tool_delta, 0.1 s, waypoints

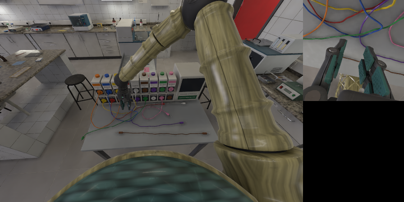R -192 596 491, -5 100 -6, 100 5 -1, 36. Camera 778, 0 74 67, 100 0 0

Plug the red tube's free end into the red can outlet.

R524540488503503525500
